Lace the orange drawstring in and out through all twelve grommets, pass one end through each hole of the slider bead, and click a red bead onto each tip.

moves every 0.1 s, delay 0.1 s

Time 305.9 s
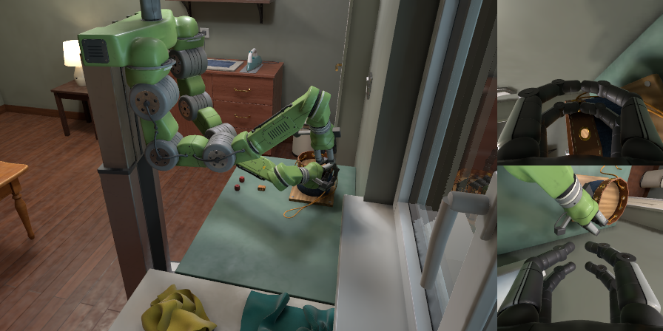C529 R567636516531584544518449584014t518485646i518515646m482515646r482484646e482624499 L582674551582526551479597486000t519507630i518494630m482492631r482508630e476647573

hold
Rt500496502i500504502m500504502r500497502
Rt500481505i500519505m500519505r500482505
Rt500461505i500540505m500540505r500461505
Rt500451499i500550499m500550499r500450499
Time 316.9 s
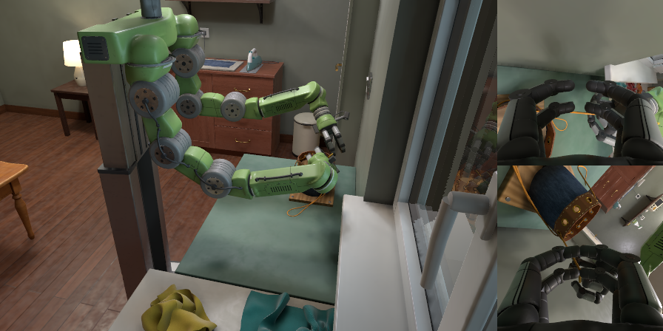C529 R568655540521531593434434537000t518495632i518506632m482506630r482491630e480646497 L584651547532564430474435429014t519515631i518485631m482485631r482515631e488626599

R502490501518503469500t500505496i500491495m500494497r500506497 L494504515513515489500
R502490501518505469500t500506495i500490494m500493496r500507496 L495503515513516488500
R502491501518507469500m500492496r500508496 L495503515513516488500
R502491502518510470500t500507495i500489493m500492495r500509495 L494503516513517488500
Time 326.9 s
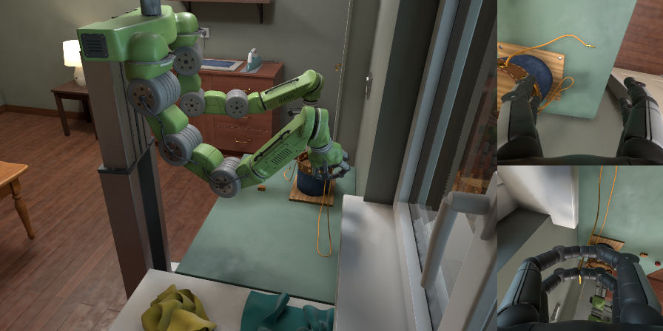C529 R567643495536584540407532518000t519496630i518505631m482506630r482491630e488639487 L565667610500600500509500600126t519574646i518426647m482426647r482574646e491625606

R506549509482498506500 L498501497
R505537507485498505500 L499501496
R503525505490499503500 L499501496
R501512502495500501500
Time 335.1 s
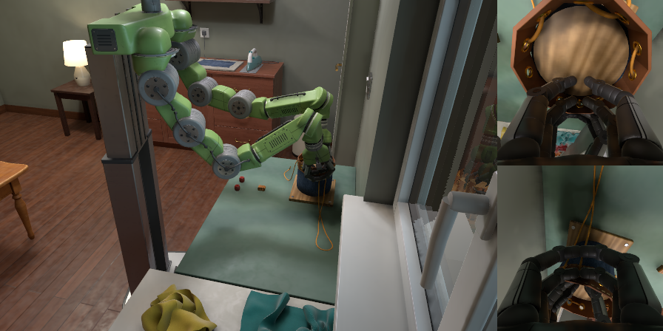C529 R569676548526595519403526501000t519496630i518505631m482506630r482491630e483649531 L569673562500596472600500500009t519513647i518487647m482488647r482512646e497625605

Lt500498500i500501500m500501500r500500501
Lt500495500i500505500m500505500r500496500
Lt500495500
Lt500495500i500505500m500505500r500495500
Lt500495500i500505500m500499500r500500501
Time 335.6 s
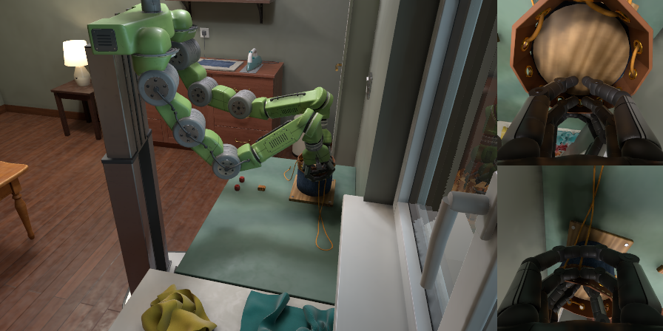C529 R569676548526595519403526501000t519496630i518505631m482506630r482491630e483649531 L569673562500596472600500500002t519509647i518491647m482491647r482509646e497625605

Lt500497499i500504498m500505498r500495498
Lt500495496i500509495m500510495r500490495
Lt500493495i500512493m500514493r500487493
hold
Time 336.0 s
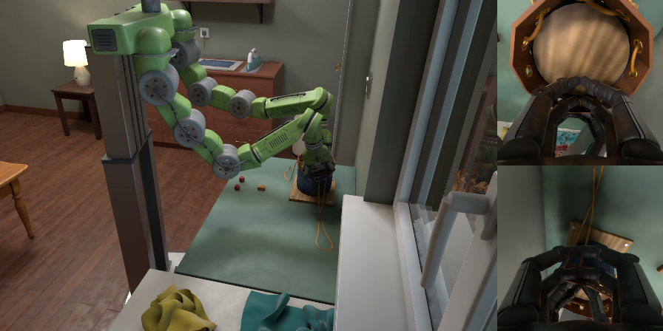C529 R569675548526595519403526501000t519496630i518505631m482506630r482491630e483649531 L569673562500596473600500500000t519506646i518494646m482492646r482508646e497625605

Lm500513494
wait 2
Rt500515488i500476481m500478482r500523482
Rt500504495i500491492m500491492r500511492
Rt500492500i500506499m500505499r500497499 Lt500497499i500504498m500507497r500494497
Rt500490500i500510500m500509500r500493500 Lt500499500i500501500m500504499r500497499
Rm500510501r500492501 Lt500500499i500501499
Rm500509502r500492501 Lt500499499
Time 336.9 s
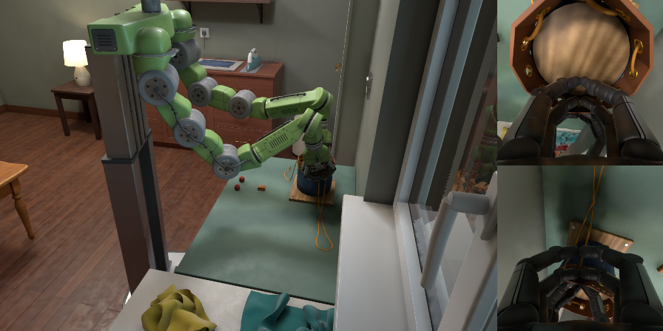C529 R569676548526595519403526501003t519489630i518509629m482509629r482490629e483649531 L569673562500596472600500500000t519506646i518494646m482492646r482508646e497625605

Rm500507502r500494501 Lr500496498
Rr500496501 Li500502499
hold
Rr500499501 Lt500498500i500503499
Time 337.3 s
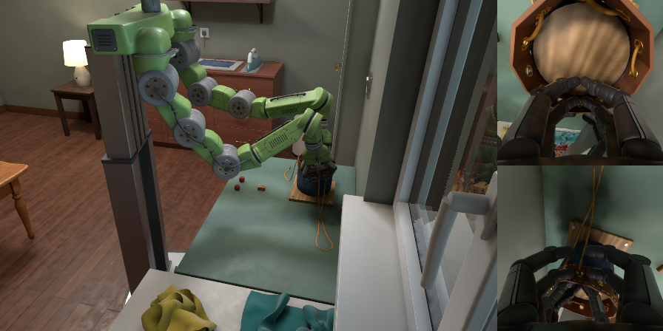C529 R569675548526595519403526501014t519485630i518515630m482517630r482483630e483649531 L569673562500596472600500500000t519507645i518493645m482492647r482509646e497625605

R499497498m500501501
R499493495r500500501
R499489491m500500501r500501501 Lt500498499
R499485489m500498500r500502500
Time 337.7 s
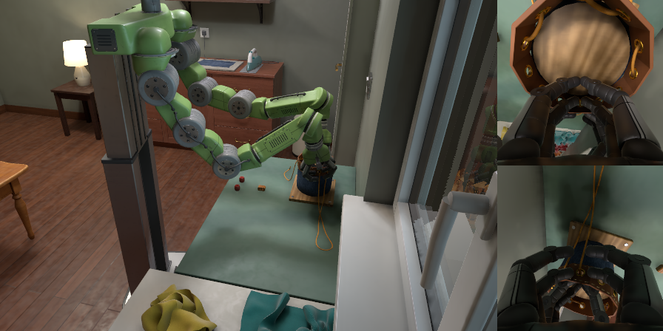C529 R569674547526595519403526501014t519485630i518515631m482518631r482482631e484649530 L569673562500596472600500500000t519507646i518493645m482492647r482509646e497625605

R499482485m500497499r500502499
R499479481r500502499
R498480475
R498483470
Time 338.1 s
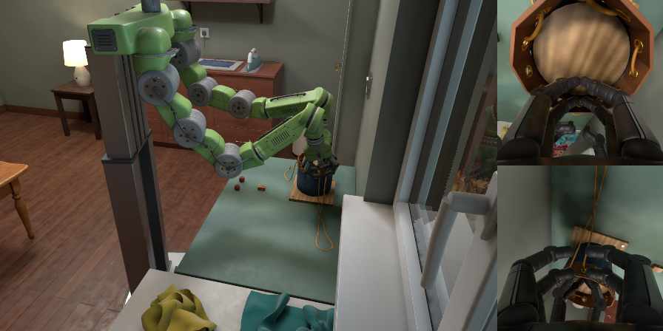C529 R569668541526595519404526501014t519485630i518515631m482516631r482484631e486647528 L569673562500596472600500500000t519506646i518493645m482492647r482509646e497625605

R498488472
R499491478
R499494487
R499497494
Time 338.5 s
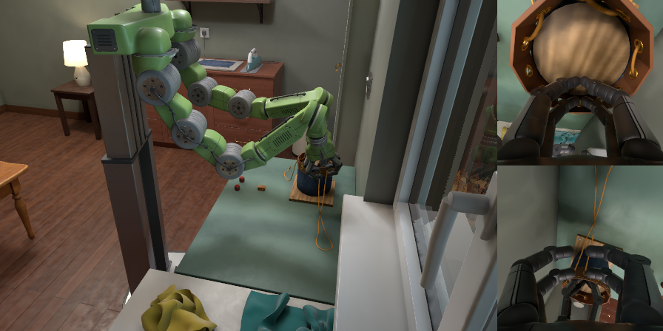C529 R569662531526595519404526501014t519485630i518515630m482516631r482485630e488645523 L569673562500596472600500500000t519506646i518493645m482492647r482509646e497625605

hold
hold
hold
Rt500496504i500504504m500503504r500496504
Rt500482513i500518514m500518514r500482514
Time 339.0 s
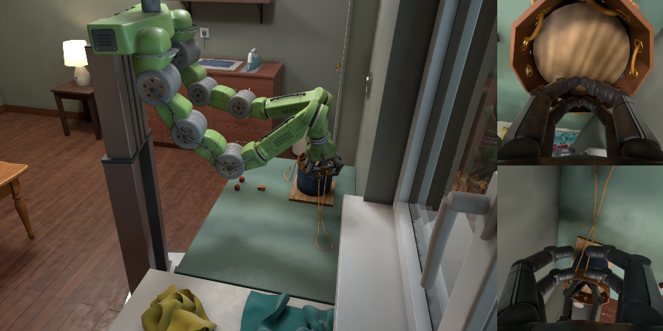C529 R569662529526595519403526501014t519485630i518515630m482516631r482485630e488644522 L569673562500596472600500500000t519506646i518493645m482492647r482509646e497625605

Rt500465517i500540518m500539518r500460518
Rt500451512i500547512m500546512r500454512
Rt500461503i500540502m500540502r500460502
R498499500t500476498i500524497m500524497r500476497
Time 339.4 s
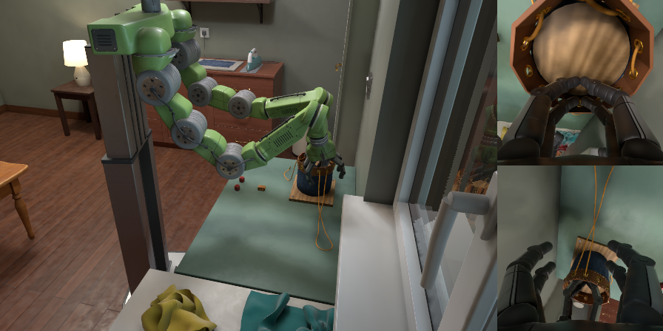C529 R569662529526595519403526501100t519441649i518558649m482557649r482443649e488644522 L569673562500596472600500500000t519506646i518493645m482492647r482509646e497625605

Ri500511498r500489498
Rm500504499
hold
Rt500502500i500499500m500498500r500501500
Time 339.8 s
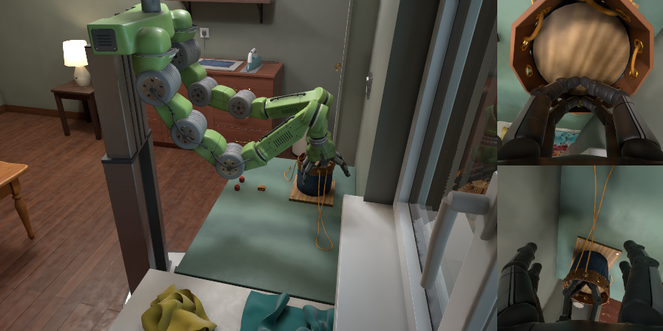C529 R569662529526595519403526501126t519426647i518574647m482574646r482426647e488644522 L569673562500596472600500500000t519506646i518493645m482492647r482509646e497625605

Rt500512500i500493500m500492500r500507500 L499498501
Rt500512500i500488500m500488500r500512500 L499498504
Rt500510500i500489500m500488500r500511500 L498497506501499500500
Rt500506500i500490500m500489500r500511500 L497497507502498500500
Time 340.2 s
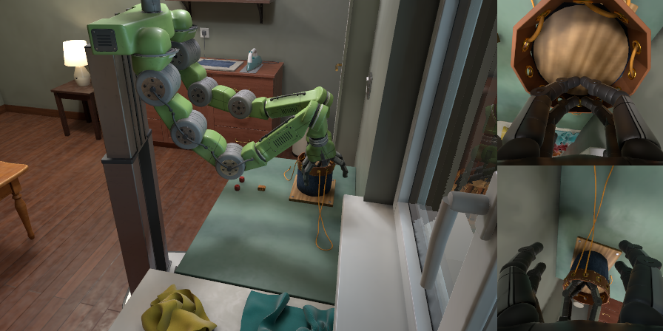C529 R569662529526595519403526501111t519438647i518565647m482564647r482436647e488644522 L569672563500596473600500500000t519506646i518493645m482492647r482509646e497625605

Rt500505500i500489500m500488500r500511500 L497496506503497499500
Rt500504500i500489500m500488500r500511500 L496496506504496499500
Rt500505500i500490500m500488500r500511500 L495496504505494499500
Rt500507500i500489500m500488500r500511500 L495495503507493499500
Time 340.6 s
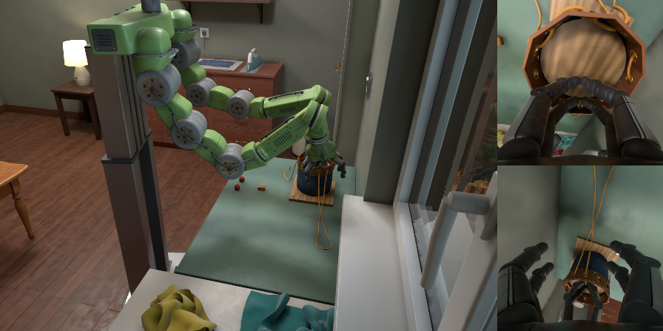C529 R569662529526595519403526501094t519444647i518553647m482552647r482447647e488644522 L568671565502597476600499504000t519506646i518493645m482492647r482509646e495626605

Rt500508500i500489500m500488500r500511500 L494494502508492499500
Rt500508500i500489500m500488500r500511500 L494494502508492498500
Rt500509500i500489500m500488500r500512500 L494495502508492498500
Rt500509500i500488500m500488500r500512500 L494494502507493498500
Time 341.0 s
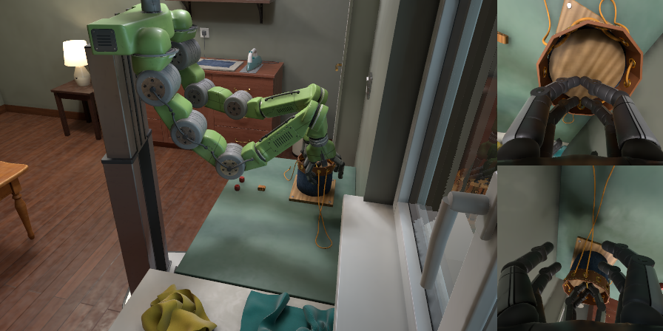C529 R569662529526595519403526501073t519452647i518541647m482538647r482460647e488644522 L567670566506599487599496515000t519506646i518493645m482492647r482509646e493625603

Rt500508500i500488500m500488500r500512500 L494495502507492499500
Rt500511500i500487500m500488500r500513500 L494495503508492499500
Rt500512500i500487500m500488500r500513500 L493494502508492499500
Rt500513500i500488500m500494500r500508500 L492492503508492498500
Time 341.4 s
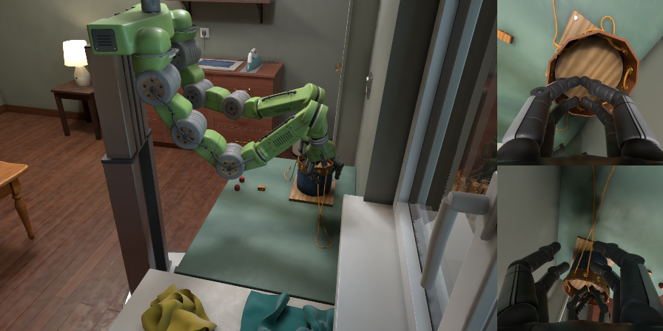C529 R569662529526595519403526501043t519466647i518525647m482522647r482476647e488644523 L564667567509600500596491526000t519506646i518493645m482492647r482509646e491624600

Rt500513499i500493499m500495499r500506499 L491491503508492498500
Rt500513499i500496499r500504499 L490491503508493498500
R498497501501504501500t500503499i500493498m500493498r500508498 L490491503508493499500
R498496500502509502500t500499500i500499500m500500501r500501500 L490490504507492499500
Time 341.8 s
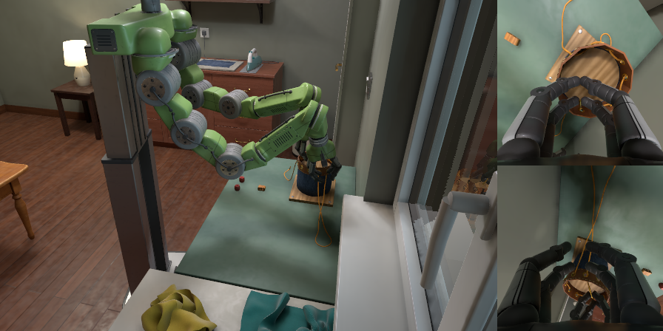C529 R569662529526595519403526501018t519482646i518516646m482516646r482484646e488644523 L561664568511599512592485535000t519506646i518493645m482492647r482509646e489623598

R498494499503517504500t500501500m500501500 L489488504507492499500
R497492498504523506500t500505499i500497499m500498499r500503499 L487488505508493499500
R496490498506528508500t500500501i500501500m500501500r500499500 L487486506507494499500
R496489499506532508500t500502501e503493499 L486486507505494499500e493487499
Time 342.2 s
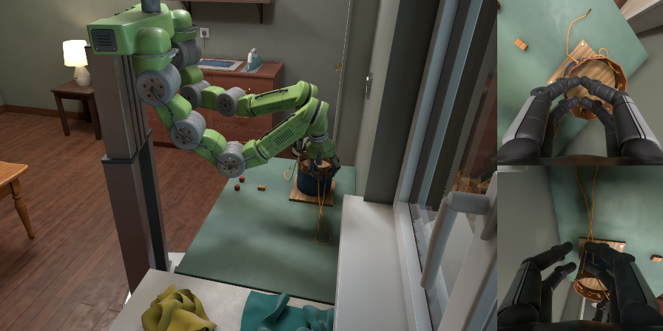C529 R569660528524595518406519527013t519484646i518513646m482514646r482487646e489643523 L557659570511597523588479543000t519506646i518493645m482492647r482509646e487619595

R496490500506534508500t500502499i500497499m500497499r500503499 L487486509504495499500
R496489501506534508500t500501500i500501501m500501501r500499501 L487486510503497499500
R495490502506534508500t500501500 L488487511502498500500
R496490503506535508500m500502501 L488488512
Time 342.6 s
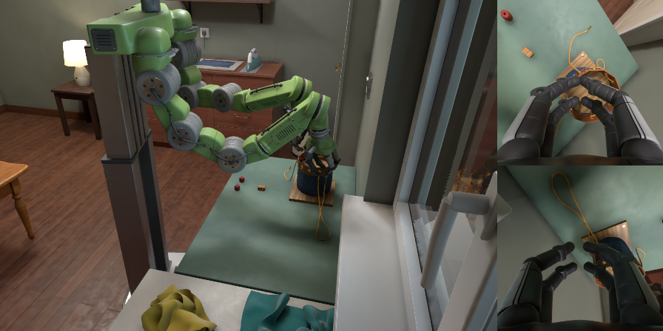C529 R567656528521597516428505569013t519484646i518513646m482514646r482487646e490639523 L552654574512595528585476547000t519506646i518493645m482492647r482509646e483615596

R496491504505535508500 L490490510499497498500
R496491505505534507500i500501500 L493495505496494493500
R496491506504534507500 L496499501494491490500
R496492507504534507500 L496501499492488488500
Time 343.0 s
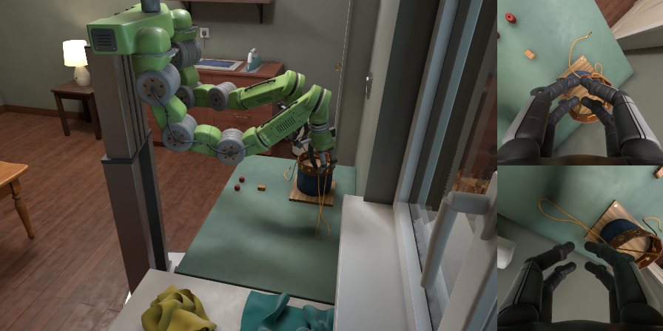C529 R566653529518597513469493595014t519485647i518515647m482515647r482485647e489632524 L549651576516595526580472553000t519506646i518493645m482492647r482509646e478615599

R496492508504535507500 L497503498491487486500
R496493509504535506500 L497504497490486485500
R497493510504535506500 L498504496489485485500
R497494510504534506500e501492503 L498505496487485486500e479509512
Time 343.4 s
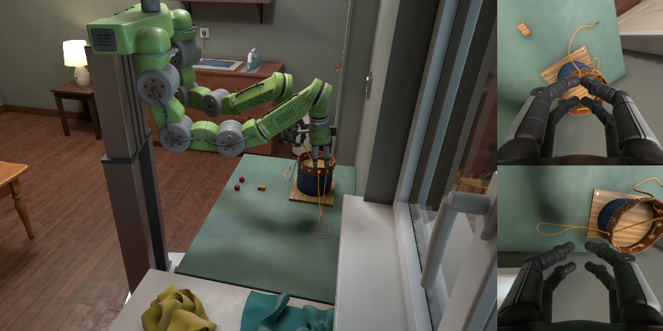C529 R565650532514598511519487597014t519485647i518515647m482515647r482485647e488625526 L549652575531594518562466571000t519506646i518493645m482492647r482509646e472623603

R497493511503535505500e503498503 L498505496486485486500e478509513
R496494513502535505500 L497505495486485486500
R496495515502535506500 L497505495485485487500
R497494515502535505500 L497504495484486487500
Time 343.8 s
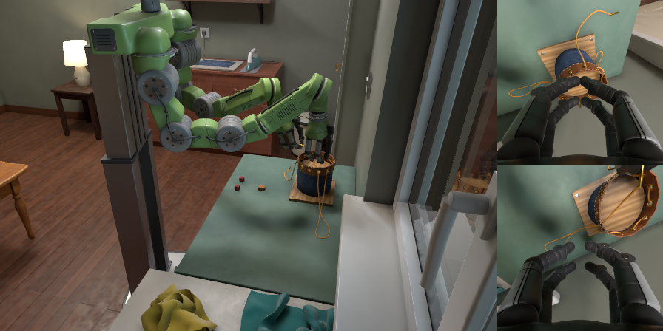C529 R564648537511599508564486576014t519485647i518515647m482515647r482485647e488622529 L549654572546589508539472588000t519506646i518493645m482492647r482509646e463628608

R497495516502535504500 L498505496483486488500
R496496517502535504500 L498505496483486488500
R496496518502535504500 L498505495482487489500
R497496519501535504500 L497505495481488489500
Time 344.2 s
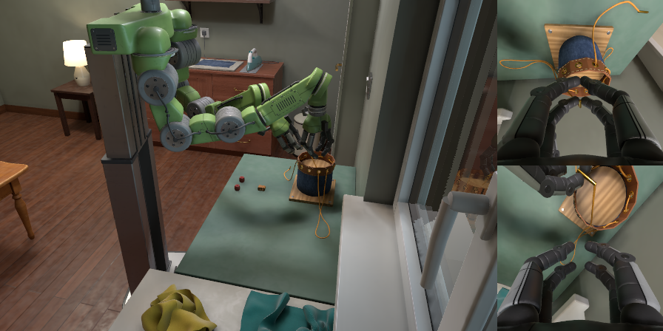C529 R563646543508599506593490535014t519485647i518515647m482515647r482485647e487616532 L549656570559580499516489598000t519506646i518493645m482492647r482509646e455635613

R497496520501535504500 L497506495480489489500
R497497521501535504500 L498506496480489490500
R496498521501535503500 L498505496480490491500
R496497523500535503500 L498505495479490491500
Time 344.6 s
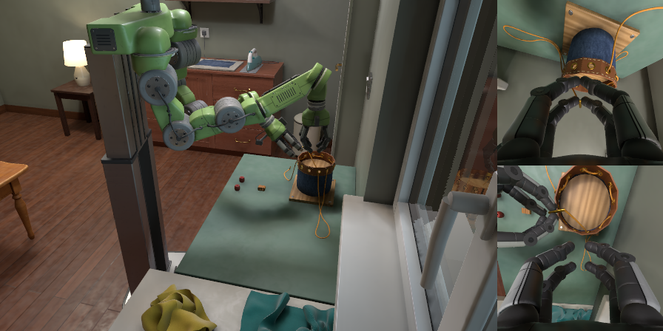C529 R562645551505600504599496486014t519485647i518515647m482515647r482485647e487609536 L548658568571569489500516599000t519506646i518493645m482492647r482509646e447641618

R496498524500536503500 L498506495478491491500
R497498525500535503500 L498506495478492491500
R497499525499535503500e506493513 L498506496479493491500e490506508
R497499526499534502500 L498505496480494492500
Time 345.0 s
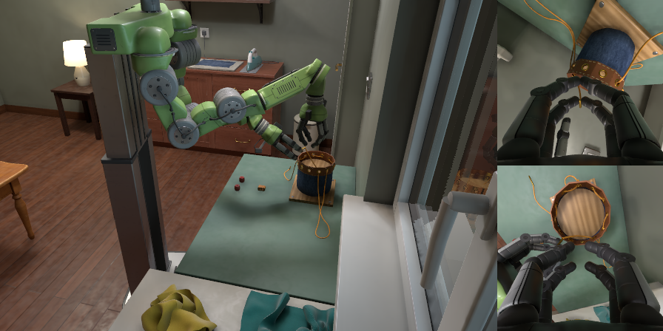C529 R561645560502600502584499445014t519485647i518515647m482515647r482485647e487603540 L548660566580557480492542590000t519506646i518493645m482492647r482509646e440645624

R498502523499530501500e506502513 L498504496482496493500e491503507
R498504519499525501500 L498503496485497494500
R498510512500516501500 L498503497488498496500
R498515505500507500500 L498502498490499497500
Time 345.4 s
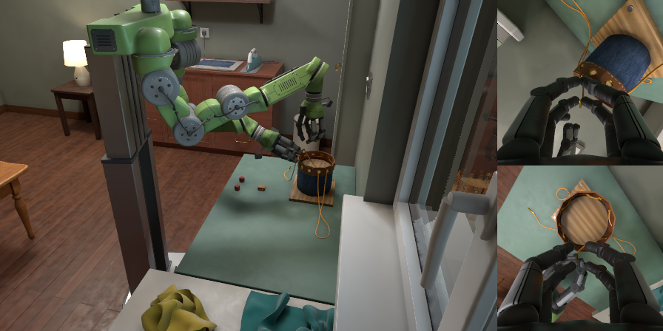C529 R560646570499600500550500414014t519485647i518515647m482515647r482485647e489602546 L548662564587542473491566575000t519506646i518493645m482492647r482509646e435647628

R498514500 L498501498494499498500
hold
L499499499499500499500
R499500500
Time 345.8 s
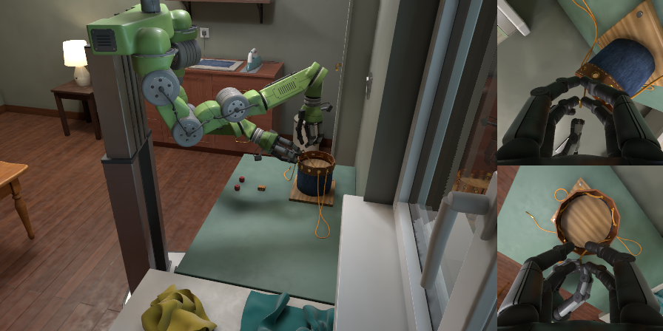C529 R560650571499600500548500412014t519485647i518515647m482515647r482485647e489604546 L548662563588538471492571570000t519506646i518493645m482492647r482509646e433648629

hold
hold
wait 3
R498500499 L499500499
R498500498
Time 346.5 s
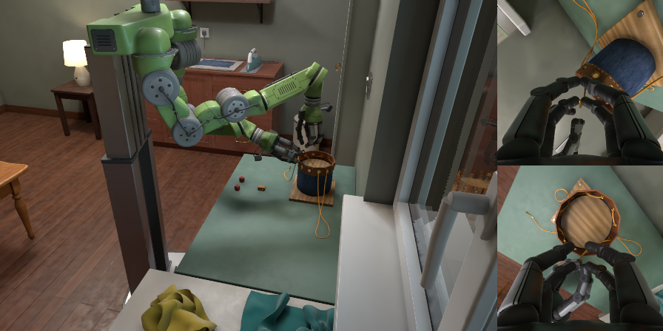C529 R560651571499600500548500412014t519485647i518515647m482515647r482485647e489605546 L548662563588538471492572569000t519506646i518493645m482492647r482509646e433649629

hold
L499499499
R499499500
hold
R499500500
R498504501500497501500
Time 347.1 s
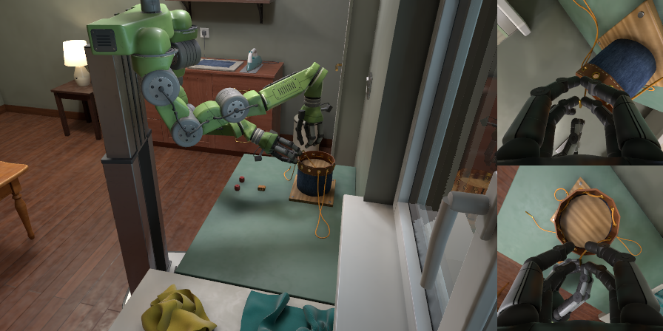C529 R560651570499600500548500412014t519485647i518515647m482515647r482485647e489605546 L548662563588538471492572569000t519506646i518493645m482492647r482509646e433649629

R498509501499495502500
R498511501499495501500
R499510501
R499509500
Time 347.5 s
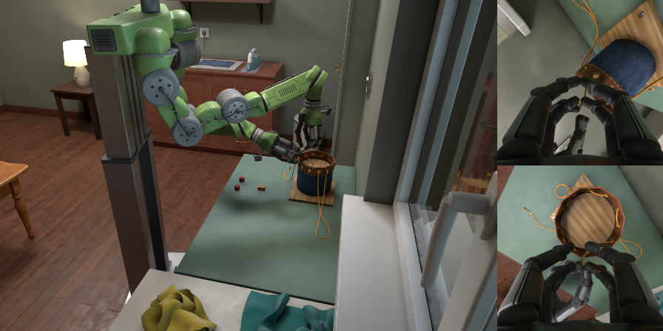C529 R560654571498600499552500415014t519485647i518515647m482515647r482485647e490606546 L548662563588538471492572569000t519506646i518493645m482492647r482509646e433649629

R498508500
hold
R499501499
hold
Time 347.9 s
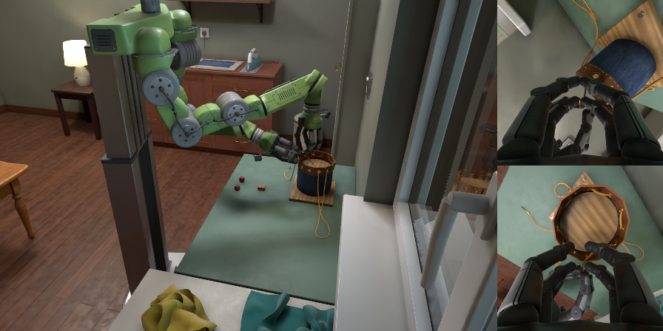C529 R559657571498600499553500415014t519485647i518515647m482515647r482485647e489608546 L548662563588538471492572569000t519506646i518493645m482492647r482509646e433649629

hold
R499499500t500503500i500497500m500497500r500503500
Rt500505500i500495500m500495500r500505500
Rt500505500i500495500m500495500r500505500
Rt500505500i500494500m500495500r500506500
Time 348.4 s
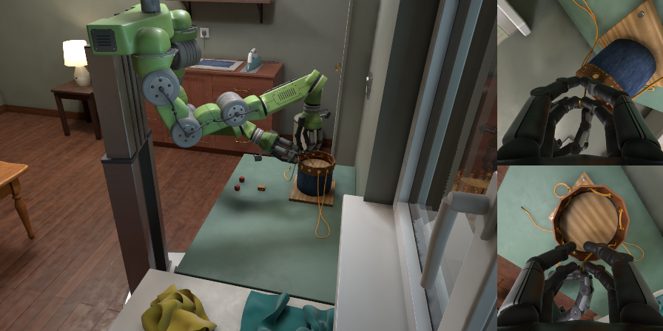C529 R560657571498600499553500415008t519488647i518512647m482512647r482488647e489608546 L548662563588538471492572569000t519506646i518493645m482492647r482509646e433649629

Rt500505500i500494500m500495500r500506500
Rt500505500i500494500m500494500r500506500
Rt500505500i500494500m500499499r500501499
Rt500506500i500493500
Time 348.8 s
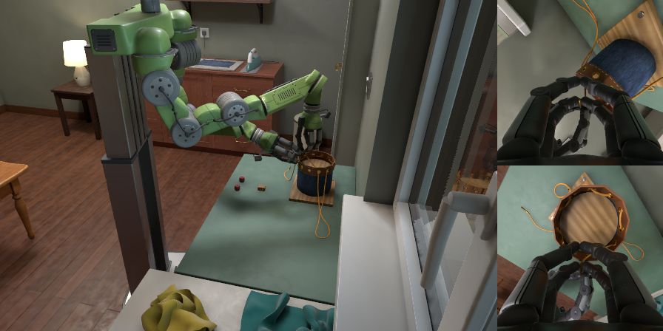C529 R560657571498600499553500415000t519493647i518507647m482510648r482492648e489608546 L548662563588538471492572569000t519506646i518493645m482492647r482509646e433649629

Rt500505499i500495498m500496498r500504498
Rt500505497i500491495m500490497r500510497
Rt500509495i500485493m500484495r500515495
Rt500511494i500482491m500482492r500518492
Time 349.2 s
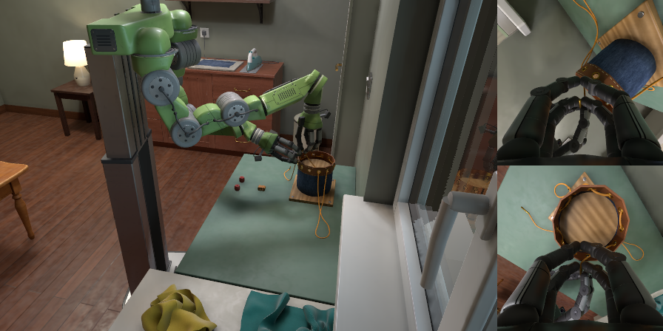C529 R560657571498600499553500415000t519495648i518507648m482509647r482492647e489608546 L548662563588538471492572569000t519506646i518493645m482492647r482509646e433649629

Rm500482492r500518492
Rm500482492
hold
Lt500500499i500501500m500503499r500497499
Lt500504500i500497500m500498499r500502499
Lt500508501i500493501m500494500r500505500
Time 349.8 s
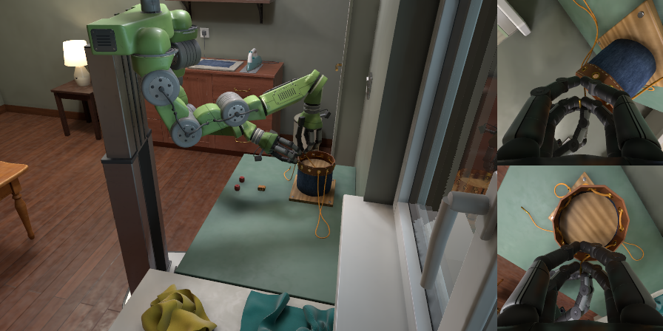C529 R560657571498600499553500415000t519495647i518506648m482509648r482492648e489608546 L548662563588538471492572569000t519507646i518493646m482492647r482509646e433649629

Li500492501m500493500r500506500
hold
hold
Li500499500m500499500
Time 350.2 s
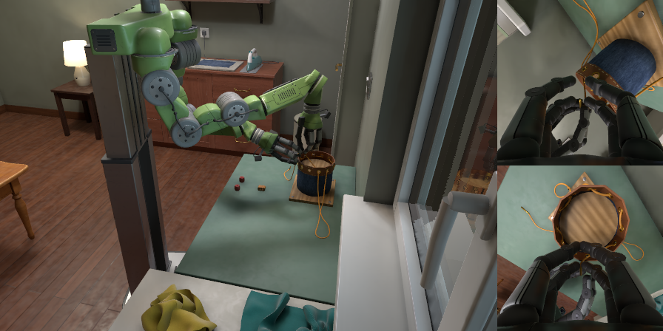C529 R560657571498600499553500415000t519495647i518506648m482509648r482492648e489608546 L548662563588538471492572569013t519515647i518485647m482485647r482515646e433649629

hold
L493499499
L486499499
L483498497498500500500
L485497495495499501500
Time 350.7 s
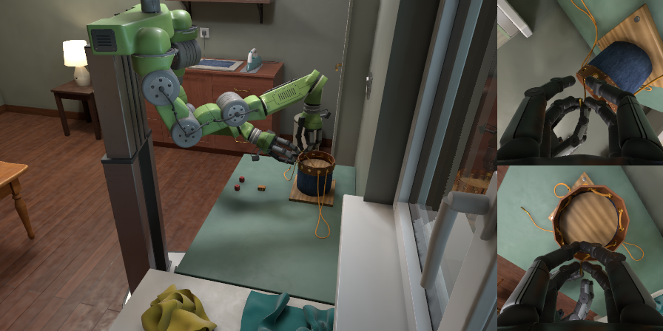C529 R560657571498600499553500415000t519495647i518506648m482509648r482492648e489608546 L546662563588538471492572569014t519515647i518485647m482485647r482515646e432648630

L493495490489498503500
L503494486483498505500
L510493482476497506500
L513492480473497506500
